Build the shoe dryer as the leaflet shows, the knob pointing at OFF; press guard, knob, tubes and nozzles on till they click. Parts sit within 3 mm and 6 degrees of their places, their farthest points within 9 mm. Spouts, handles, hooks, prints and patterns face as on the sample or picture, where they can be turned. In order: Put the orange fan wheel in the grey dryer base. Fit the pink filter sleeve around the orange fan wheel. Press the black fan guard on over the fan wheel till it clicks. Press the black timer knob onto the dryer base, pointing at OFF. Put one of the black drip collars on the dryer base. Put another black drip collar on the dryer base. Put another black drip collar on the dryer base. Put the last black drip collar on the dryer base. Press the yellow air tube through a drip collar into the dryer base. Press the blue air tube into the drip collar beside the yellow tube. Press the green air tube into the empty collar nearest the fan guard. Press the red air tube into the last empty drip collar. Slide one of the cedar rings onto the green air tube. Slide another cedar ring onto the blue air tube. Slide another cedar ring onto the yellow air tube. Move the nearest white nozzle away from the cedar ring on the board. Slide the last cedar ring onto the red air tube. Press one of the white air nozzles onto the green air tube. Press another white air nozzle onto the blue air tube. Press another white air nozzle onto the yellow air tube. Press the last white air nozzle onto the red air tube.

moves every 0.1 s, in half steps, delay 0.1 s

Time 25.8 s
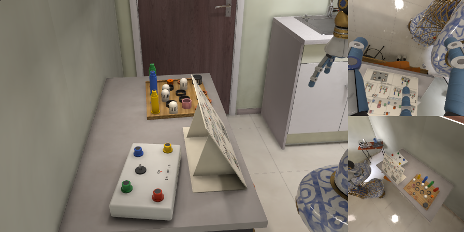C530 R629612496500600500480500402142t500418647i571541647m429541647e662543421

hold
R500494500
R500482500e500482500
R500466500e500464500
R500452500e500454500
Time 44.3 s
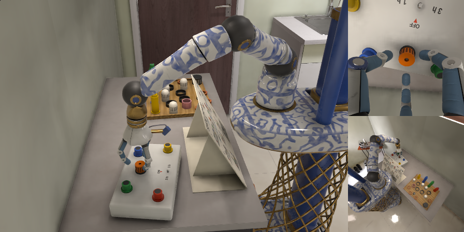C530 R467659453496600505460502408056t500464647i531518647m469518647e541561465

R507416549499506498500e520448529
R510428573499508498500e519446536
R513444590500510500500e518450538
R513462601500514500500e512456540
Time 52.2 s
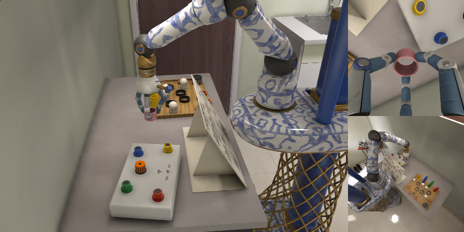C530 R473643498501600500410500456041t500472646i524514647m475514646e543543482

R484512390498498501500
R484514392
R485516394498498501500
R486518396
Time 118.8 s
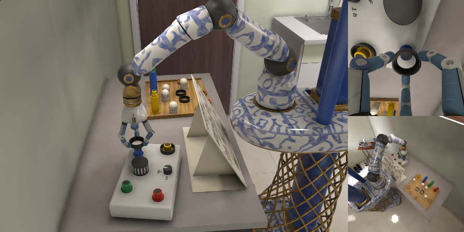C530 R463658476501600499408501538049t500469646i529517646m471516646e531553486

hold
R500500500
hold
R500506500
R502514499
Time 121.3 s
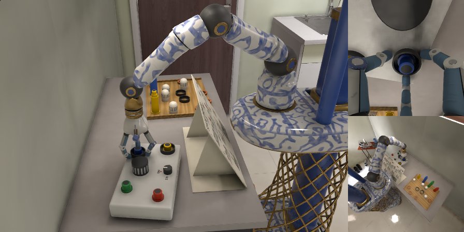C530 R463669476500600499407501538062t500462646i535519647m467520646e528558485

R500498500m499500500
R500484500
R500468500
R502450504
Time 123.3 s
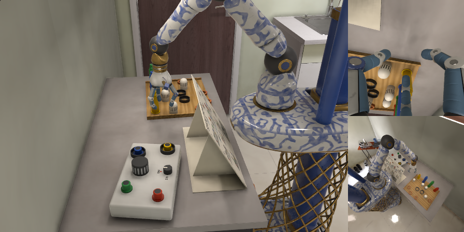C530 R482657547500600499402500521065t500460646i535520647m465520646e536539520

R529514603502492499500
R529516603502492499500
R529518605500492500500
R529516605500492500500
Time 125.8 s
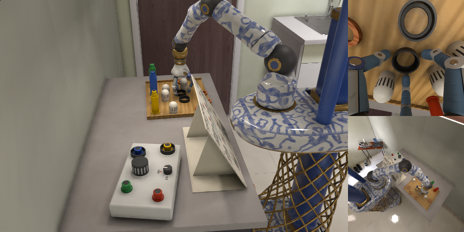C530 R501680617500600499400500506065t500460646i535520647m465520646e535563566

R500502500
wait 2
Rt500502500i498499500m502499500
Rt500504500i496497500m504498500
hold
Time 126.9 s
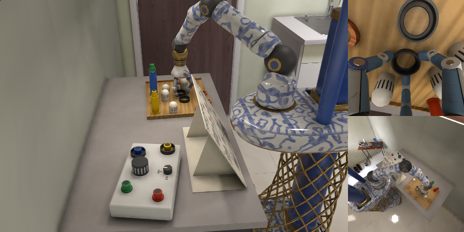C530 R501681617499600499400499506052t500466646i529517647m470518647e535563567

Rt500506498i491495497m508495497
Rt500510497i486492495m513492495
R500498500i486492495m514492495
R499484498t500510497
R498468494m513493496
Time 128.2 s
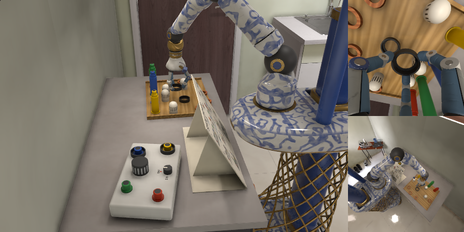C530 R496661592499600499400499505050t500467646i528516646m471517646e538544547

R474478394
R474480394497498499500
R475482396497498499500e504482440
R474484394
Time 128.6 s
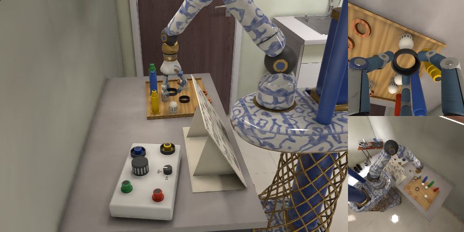C530 R490656570499600500400499504050t500467646i528516646m471517646e539538534

R474486392500498500500
R474488394500496500500
R474488394
R474488392
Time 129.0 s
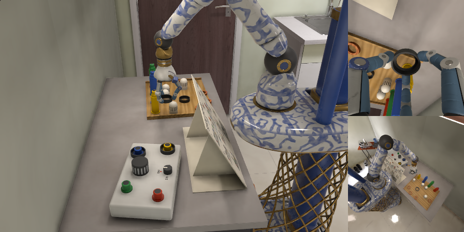C530 R485653547499600500400499502050t500467646i528516646m471517646e540535522

R474490392497498499500
R474492394
R474492394498498501500
R474492392500496500500
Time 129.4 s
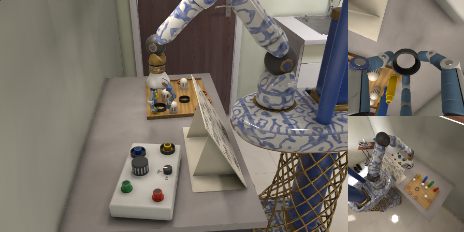C530 R480651524500600499400500501050t500467646i528516646m471517646e541535512

R474494392
R474494392498498501500
R475494391
R476494393498498501500
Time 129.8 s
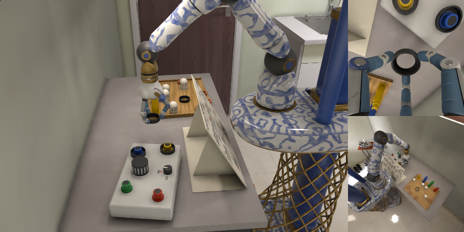C530 R474649501500600499400500499050t500467646i528516646m471517646e539538502

R474496394
R472498395500498500500
R474500392
R475500391498498501500
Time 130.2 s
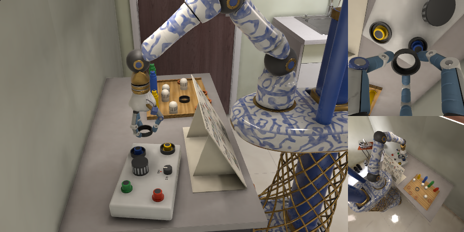C530 R469648478501600499400501498050t500467646i528516646m471517646e537543492

R475502391499498503500e487546447
R474504394499498503500i487491495m512492496e485552446
R474510394
R475514396498498501500
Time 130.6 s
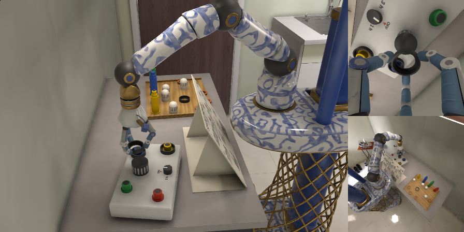C530 R464649454500600500400500497050t500467646i528516646m471517646e534553481

R477524406
R481532421
R487534451
R493530477
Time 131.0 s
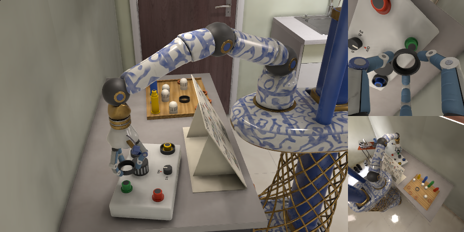C530 R459654435501600500400501496050t500467646i528516646m471516646e528570472

R498516494
hold
hold
hold
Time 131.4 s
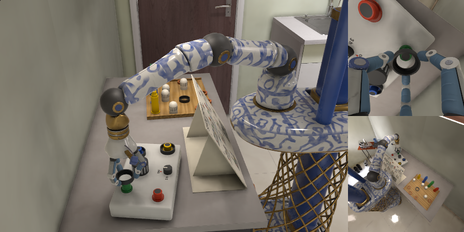C530 R459658432500600499400500496050t500467646i528516646m471516646e527575471

hold
R500510500
R500520500501500497500
R500524500
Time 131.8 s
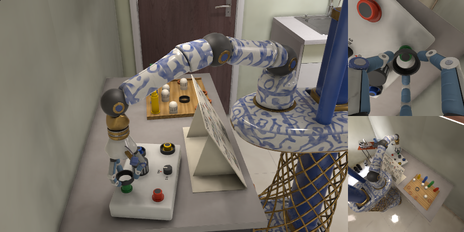C530 R459659432500600499400500496050t500467646i528516646m471516646e527575471

R500522500
R500524500
R500530500
R498528501
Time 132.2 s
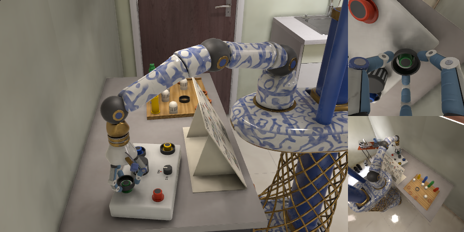C530 R459665432501600499400501496050t500467646i528516646m471516646e526578470

R498520501
R500510500
hold
hold
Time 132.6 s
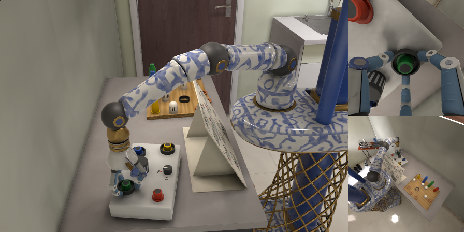C530 R459668431501600499400501496050t500467646i528515646m471516646e525581470

hold
Rt500505498i494496498m506496498
Rt500499500i499500500m501500500
Ri501500500m499501500
Rt500499500i501501500m499501500
Rt500498500i502501500m498501500
Rt500497500i502501500m498501500
Rt500495500i505503500m496502500
Rm496502500
hold
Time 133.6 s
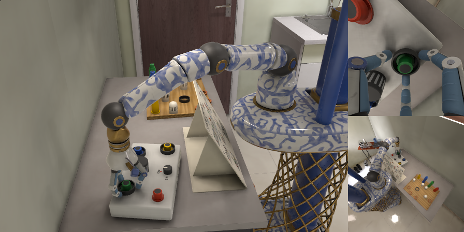C530 R459668431501600499400501496058t500462646i532517647m468518646e525581470

Ri502502500m498501500
R501492502
R501478502i500501500
R500458506
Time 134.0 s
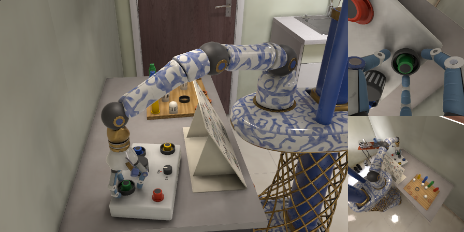C530 R459668432501600499400501496065t500459646i535520647m465520646e525581470

R500438515
R500428537
R498430564
R498444585
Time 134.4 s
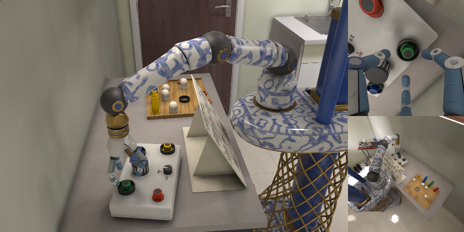C530 R458656435501600499400501496065t500459646i535520647m465520646e527572473

R499458598
R498472602
R499484604
R498490607
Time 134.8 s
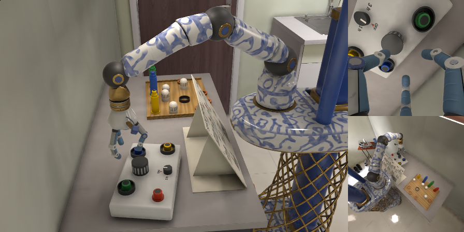C530 R458647455501600499400501496065t500459646i535520647m465520646e529558482

R498496607
R500500606e501476539
R502502605e501480539
R503502604500502500500e499482541
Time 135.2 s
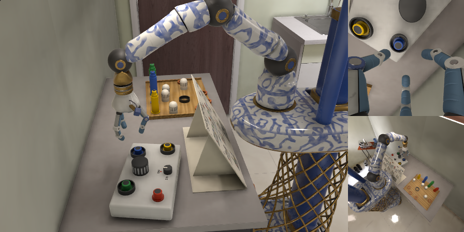C530 R457646478501600499400501496065t500459646i535520647m465520646e530550492

R506502605
R511502606
R515502606
R519502605
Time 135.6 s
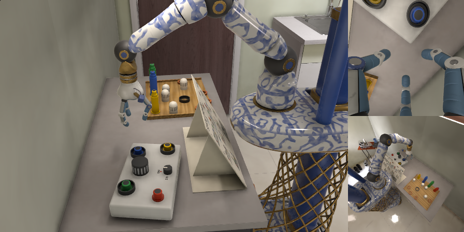C530 R458647500501600498400501496065t500459646i535520647m465520646e530546502

R522502603502502499500
R526502602
R531504602
R536504600
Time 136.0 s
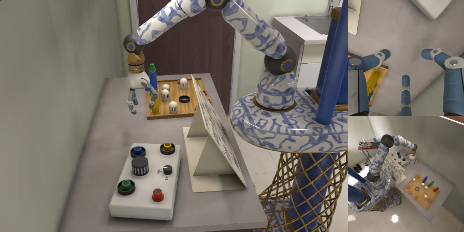C530 R463647522501600499400501497065t500459646i535520647m465520646e532543512

R540502598
R543502595
R547502595
R550504592500502500500
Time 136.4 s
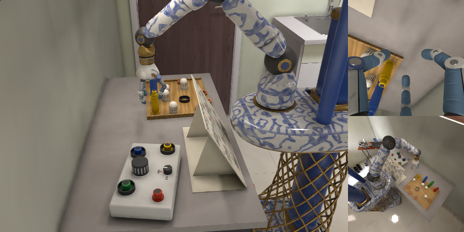C530 R471648543500600499400500497065t500459646i535520647m465520646e534540521

R554502590
R556504591
R558506589
R557508587
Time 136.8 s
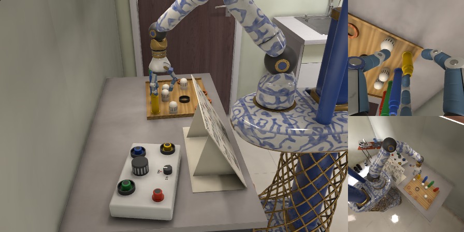C530 R482649563500600499400500498065t500459646i535520647m465520646e538538531

R559514586
R558520584
R556528585
R554542580
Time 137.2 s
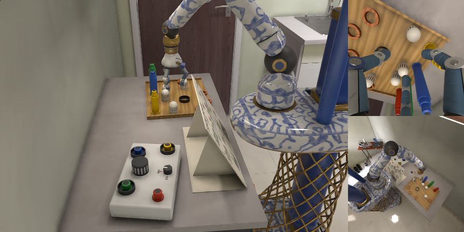C530 R494652582500600499400500498065t500459646i535520647m465520646e541538540

R549556573
R539566558e486536545
R524572538
R513564521
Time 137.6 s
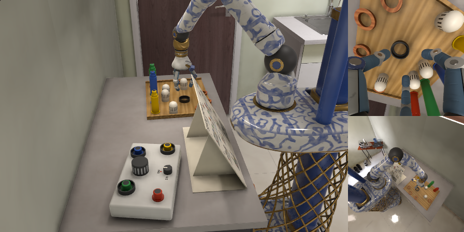C530 R504663597500600498400500498065t500459646i535520647m465520646e540544551

R507546508
R503526501
hold
R500502500
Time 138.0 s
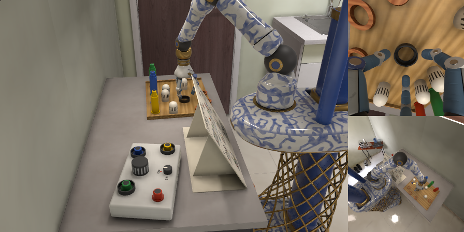C530 R506674600500600499400500498065t500459646i535520647m465520646e537550556

hold
hold
R500508500501502502500
R500516500
R500524500
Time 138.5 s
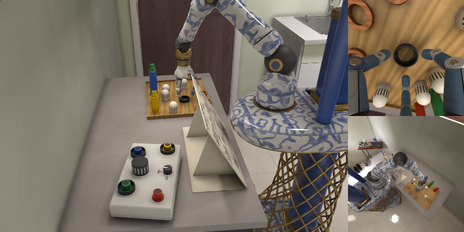C530 R506674600499600499400499499065t500459646i535520647m465520646e537550557

R500526500
R499522498
R499516498
hold
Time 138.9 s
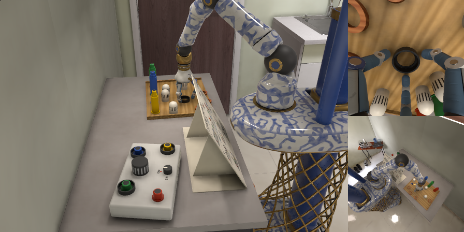C530 R506680600499600499400499499065t500459646i535520647m465520646e536553558

hold
hold
Rt500505500i496497500m504498500
hold
Ri496497500
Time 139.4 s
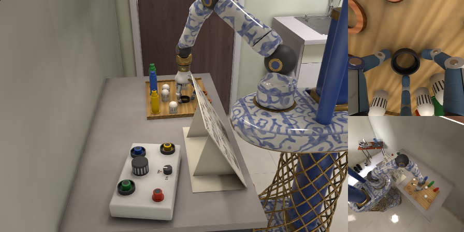C530 R506681600499600499400499499064t500460646i535520647m465520646e536554559

Rt500504500i496498500m504498500
Rt500504500i496498500m504498500
Rt500504500i496498500
Rt500501500i499500500m501500500
Rt500504499i494496498m506497499
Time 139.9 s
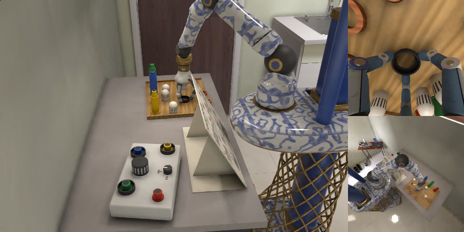C530 R506680600499600499400499499053t500466647i530517647m470517647e536554559

Rt500508498i488493496m511493497
Rt500511497i485491495m514491495
R500492500i486492495
R500478500m513493495
R499456498
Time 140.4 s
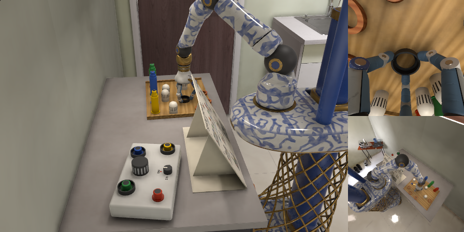C530 R506680600499600499400499499050t500467647i528516646m471516646e536554559

R498430494
R495412487
R490402476
R482402462
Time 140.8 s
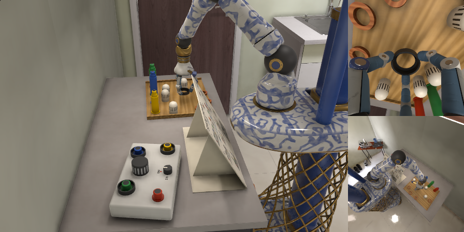C530 R505667599499600500400499499050t500467647i528516646m471516646e540545553

R475408448
R469422433
R463438420
R459456411
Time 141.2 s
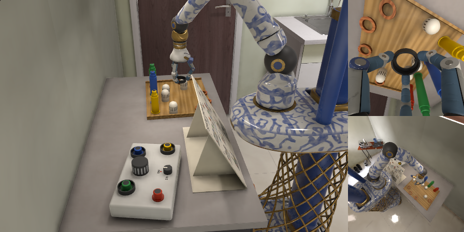C530 R500647588499600500400499499050t500467647i528516646m471516646e546535541

R455470406
R454484402
R453494400
R456500401
